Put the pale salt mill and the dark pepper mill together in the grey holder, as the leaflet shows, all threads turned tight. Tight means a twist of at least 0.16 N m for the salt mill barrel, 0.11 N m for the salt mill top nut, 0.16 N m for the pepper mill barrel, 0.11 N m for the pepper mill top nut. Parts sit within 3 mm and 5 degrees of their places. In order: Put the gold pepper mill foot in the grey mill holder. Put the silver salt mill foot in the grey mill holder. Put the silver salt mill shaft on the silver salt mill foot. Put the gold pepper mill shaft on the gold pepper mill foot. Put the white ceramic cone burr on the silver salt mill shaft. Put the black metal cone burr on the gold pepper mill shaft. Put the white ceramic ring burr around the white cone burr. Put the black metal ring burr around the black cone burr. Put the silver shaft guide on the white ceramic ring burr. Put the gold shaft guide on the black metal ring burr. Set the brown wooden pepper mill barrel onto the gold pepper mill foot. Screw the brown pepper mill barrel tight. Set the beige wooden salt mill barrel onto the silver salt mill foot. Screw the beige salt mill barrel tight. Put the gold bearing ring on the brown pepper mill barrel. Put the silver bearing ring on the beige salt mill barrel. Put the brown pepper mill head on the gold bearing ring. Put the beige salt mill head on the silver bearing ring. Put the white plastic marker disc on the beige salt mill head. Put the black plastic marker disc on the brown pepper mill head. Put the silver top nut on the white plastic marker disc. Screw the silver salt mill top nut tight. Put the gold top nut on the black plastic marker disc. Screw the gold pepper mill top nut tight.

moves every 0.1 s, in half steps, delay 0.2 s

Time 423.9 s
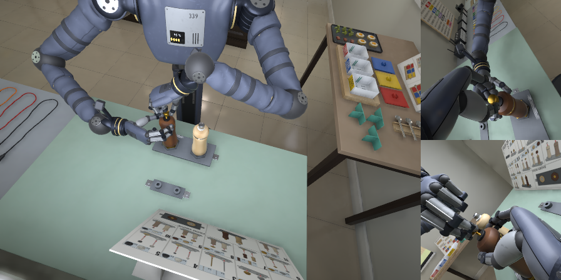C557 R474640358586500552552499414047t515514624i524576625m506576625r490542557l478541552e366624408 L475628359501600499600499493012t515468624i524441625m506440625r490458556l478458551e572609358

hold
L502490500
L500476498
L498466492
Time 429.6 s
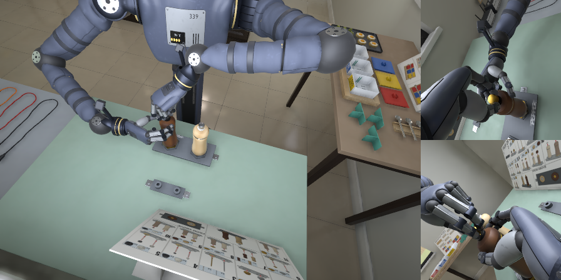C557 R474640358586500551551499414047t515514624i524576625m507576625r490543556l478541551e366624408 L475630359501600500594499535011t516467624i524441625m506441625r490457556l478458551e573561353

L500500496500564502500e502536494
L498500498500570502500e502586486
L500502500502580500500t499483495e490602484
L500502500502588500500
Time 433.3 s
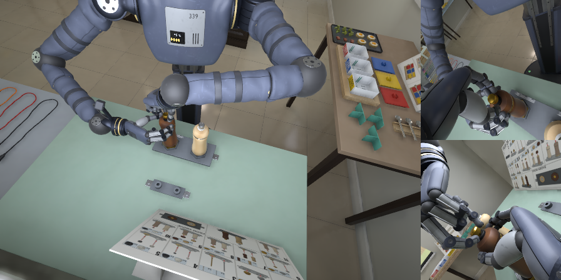C557 R474640358586500552552499414047t516514624i524575625m506576625r490543556l478541551e366624408 L475631358501600500571499430024t515473624i524434625m506433625r490459565l479461559e564576348

L498498500498422502500
L500500502498430500500
L500500504500438500500e498446512
L500500504502442500500e504496502
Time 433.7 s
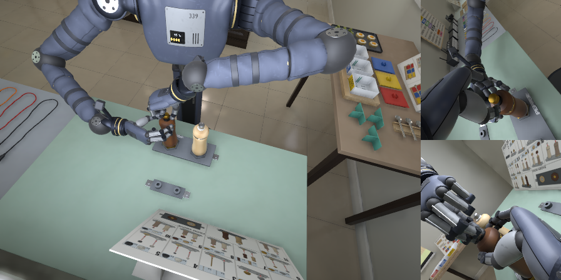C557 R474640358586500552552499414047t516514624i524575625m506575625r490543556l478541551e366624408 L475631358501600499599499485024t515473624i524434625m506433625r490460566l479461560e574561353

L500500502502436500500e510544492
L500500498500424500500e504582484
L500498496498414500500e480576480
L498498498498404500500
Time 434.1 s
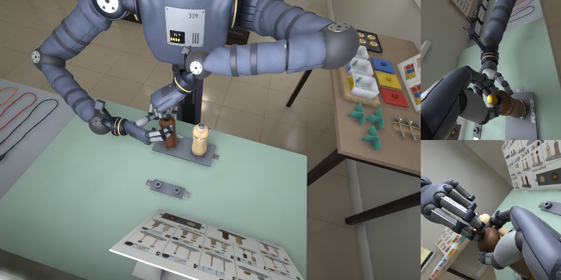C557 R474640358586500552552499414047t516514624i524575625m506575625r490543556l478541551e366624408 L475631359501600501595499531024t515473624i524434625m506433625r490460566l479461560e574559354

L498498500498394500500
L498500500498388500500e384510473
L498500500498386498500e372498479
Rt501533492 L498500500500386498500e372474491
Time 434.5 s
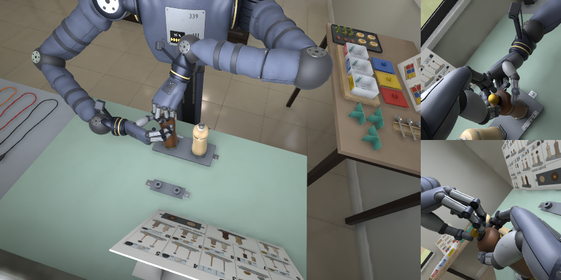C557 R474640358586500552552499414047t516514624i524575625m506575625r490543556l478541551e366624408 L475630359500600501559500580024t515473624i524434625m506433625r490460566l479461560e565570349

L500500500500388496500e384468501
L502498500500386496500
L502500502500390496500e420512507
L502500502500424496500
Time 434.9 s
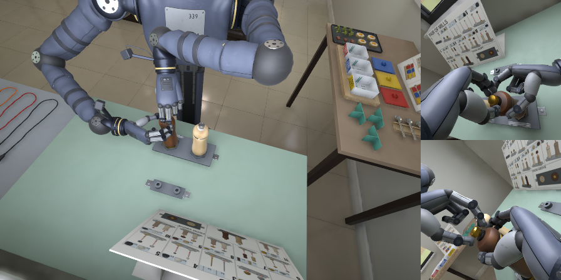C557 R474640358586500552552499414047t515514624i524575625m506576625r490543556l478541551e366624408 L474630358499600500471500596024t515473624i524434625m506433625r490460566l479461560e540567346

L500500500500468498500
hold
hold
hold
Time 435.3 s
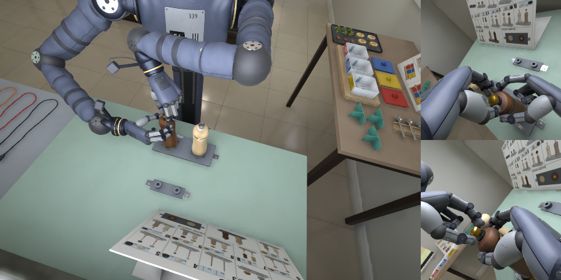C557 R474640358586500552552499414047t515514624i524575625m506576625r490543556l478541551e366624408 L474630358499600500432500574024t515473624i524434625m506433625r490460566l479461560e529569347

Lt500497500i500503500m500502500
Lt500495500i500505500m500505500
L500500500500502500500t500495500i500505500
L502500500500504500500t500498500i500505500m500505500
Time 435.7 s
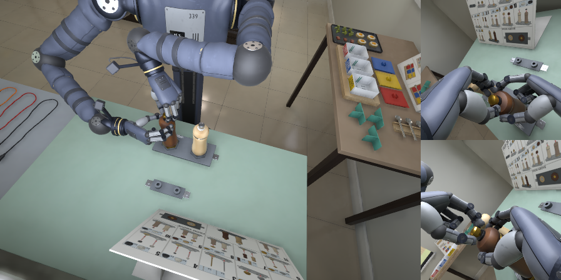C557 R474640358586500552552499414047t515514624i524575625m506576625r490543556l478541551e366624408 L474631358500600500432500574022t515472624i524435625m506434625r490460566l479461560e529569347

Lt500501500i500504500m500505500
L500500500500510500500t501493498i500503499m500502499r500500499l500500499
L500500500500548500500t501485496i499505498m500504498r500500497l501500497e520476500
L500500500500588500500t502479493i499507497m500506496e554480495
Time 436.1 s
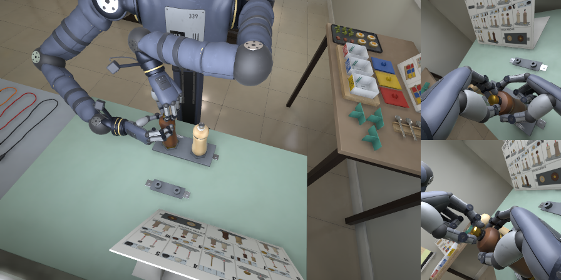C557 R474640358586500552552499414047t515514624i524575625m506575625r490543556l478541551e366624408 L475630358500600500434500575016t515471625i524440626m506440625r490460566l479461560e529569347

L502498500500608500500t501482494r500500497e582496493
L504500500500612500500t500482494i498509497m499507497r500500497l501500498
L502500498500612500500l501500498
L500498498500612500500r500500497l500500498e620486513
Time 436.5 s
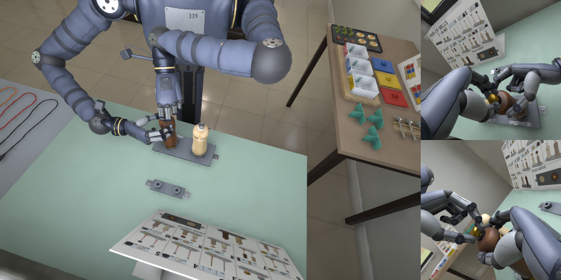C557 R474640358586500551551499414047t515514624i524575625m506576625r490543556l478541551e366624408 L474631359500600501492500600012t516467624i524440625m506440624r490460563l479461557e539567346

L500498500500614502500r500500497l500500498e624484523
L502500500500612502500
L502500500500600502500r500499497l500499498
L500500498502586502500
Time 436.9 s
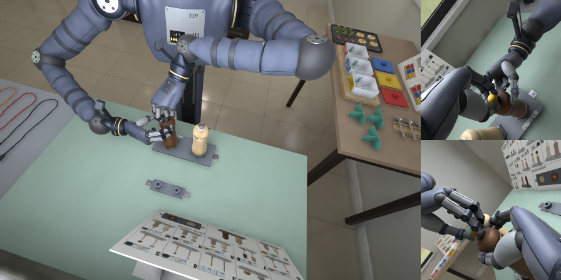C557 R474640358586500551551499414047t515514624i524575625m506576625r490543556l478541551e366624408 L475631359501600500568499573011t516467624i523440625m505441624r490460559l479461554e563564349

L500500498502578502500e528472516
L500498498502570502500t499484495r500499499l500499499
L500498498500564502500
L498500496500562502500e506540494
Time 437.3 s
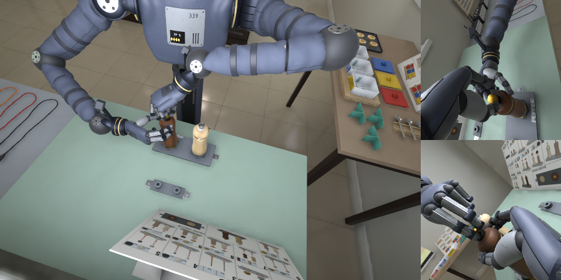C557 R474640358586500551551499414047t515514624i524575625m506576625r490543556l478541551e366624408 L475631359501600500598499519011t516466624i523440625m505441625r490459557l479460552e574560353

L498500498502568502500t498484495r499499499l500499499e506592488
L500498498502580500500e490620484
L500500498502588500500
L498500498502598500500
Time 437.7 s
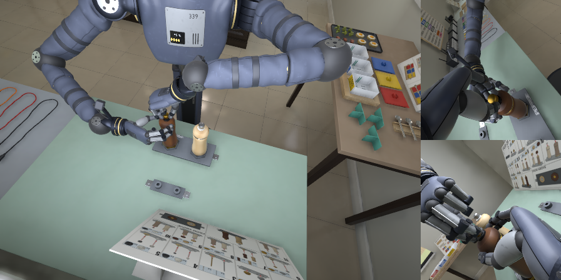C557 R474640358586500551551499414047t515514624i524575625m506576625r490543556l478541551e366624408 L475631359500600500596500471011t516466624i523440625m505440625r490458556l478458551e575567353

L498500500500608500500
L498500502500614500500
L498500502500614498500e396500483
L498500500500614498500e396482489
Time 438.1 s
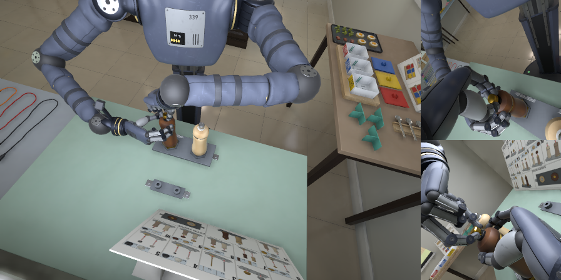C557 R474640358586500551551499414047t515514624i524575625m506576625r490543556l478541551e365624408 L475631358499600499551500414011t515466624i523440625m505440625r490458556l478458551e564582348

L498500502500614498500e400478495
L498500502500614498500e406460499
L500498502500614498500e414460505
L500498500500612498500
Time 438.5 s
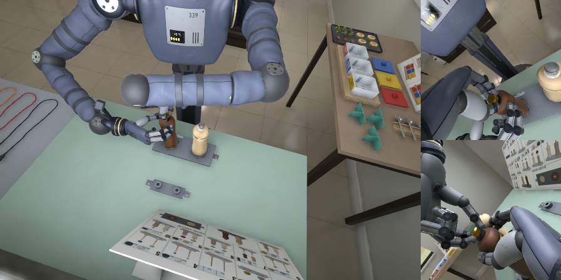C557 R474640358586500552552499414047t515514624i524575625m506575625r490543556l478541551e366623408 L475631358499600500471500404011t515467624i523440625m505440625r490458556l478458551e543580346

L500500500498604498500e444482509
L500500502498568498500
hold
L502498500
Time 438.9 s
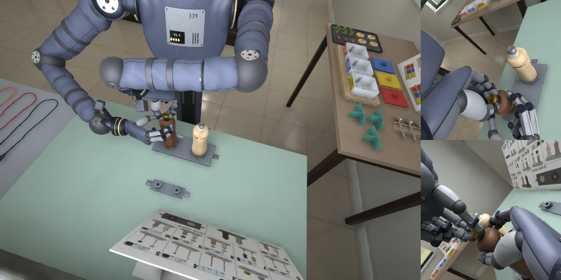C557 R474640358586500552552499414047t515514624i524575625m506575625r490543556l478541551e366624408 L474631358499600500412499452011t515467624i523440625m505440625r490458556l478458551e528574347

hold
Lt499488496i499507498m500506498r500499500
Lt499496499i500502499m500502499
Lt500501500i500499500m500499500r500501500
L500500500500498500500t500502500i500497500m500498500r500501500
Lt500503500i500496500m500496500
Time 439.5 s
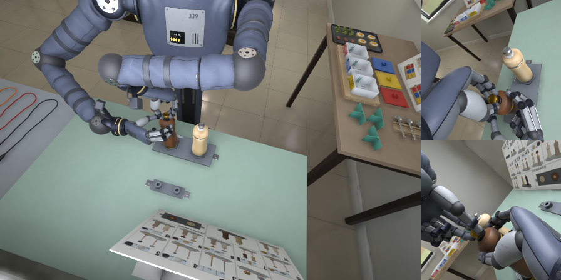C557 R474640358586500551551499414047t515514624i524575625m506575625r490543556l478541551e366624408 L475631358500600500410500456012t515467624i524441625m505440625r490458556l478458551e527573347

L500500500500498500500t500503500i500496500m500495500
L500500500500490500500t500503500i500497500m500497500
L500500500500452500500i500498500r500501502l500501501
Re500500502 L500500500500412500500m501499500r500501504l501503503e542510492
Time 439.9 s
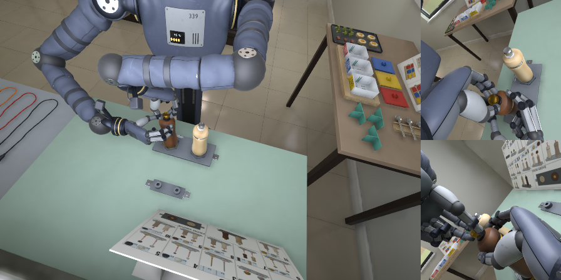C557 R474640358586500552551499414047t515514624i524575625m506575625r490543556l478541551e366624408 L475631359500600500411500455019t515471625i524437625m505436625r490459556l478458551e527574347

L502500498500392500500i500499500r500501507l500501504
L502500498500388500500l501501503e578510491
L502500500500386502500l500499504
L500500500500386502500r500500502l501501504e600504501
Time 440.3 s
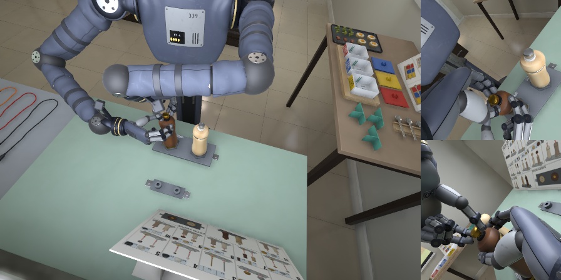C557 R474640358586500552552499414047t515514624i524575625m506575625r490543556l478541551e366624408 L474631358500600500447500415023t515473625i524435625m506434625r490460560l478460554e534576346

L502500500500388502500r500500502l501501504
L502500500500388500500r500500502e604490515
L500500500500386502500r500500502e600474521
L500498500500390502500
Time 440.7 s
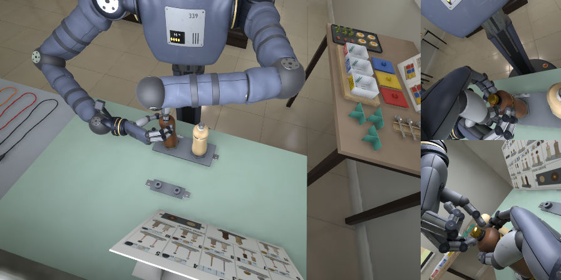C557 R474640358586500552552499414047t515514624i524575625m506575625r490543556l478541551e366624408 L475631358501600499527499404023t515473625i524434625m506434625r490460564l479461558e554577346

L500496502500402502500e568446525
L500498500500414502500e542424522
L500500500500424502500
L500500500500432502500
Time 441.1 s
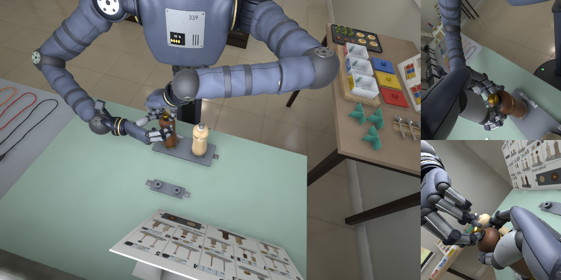C557 R474640358586500551551499414047t515514624i524575625m506575625r490543556l478541551e365624408 L475631358501600500587499451023t515473625i524434625m506434625r490460566l479461559e571569351

L500500502500440500500
L500500504500444500500e494466508
L500500504500442500500e508524496
L500500500500430500500e510576484
